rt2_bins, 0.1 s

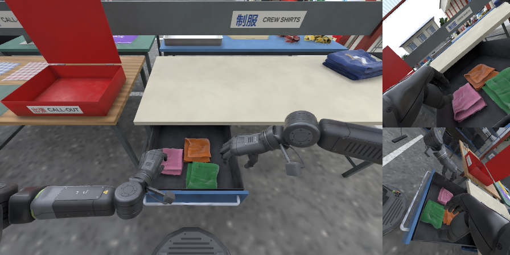R 349 -156 898, 0 1 -100, 26 97 1, 53, tips 15 13 124, 21 81 125, 4 81 125, -12 82 122, -27 84 109. L 397 114 814, 46 -9 -88, -87 16 -47, 15, tips 15 -29 124, 21 -59 126, 4 -60 125, -12 -60 122, -28 -64 110. Base. Head 0 45. Camera 100 -1 1361, 67 0 -75, 0 -100 0

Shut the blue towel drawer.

0 128 128 128 128 128 128 115 128 128 128 128 128 128 128 128 128 128 128 128 128 128 128 114 128 127 127 122 123 238 128 126 128 128 129 128 128 129 128 128 129 128 128 130 128 128 128 128 128 128
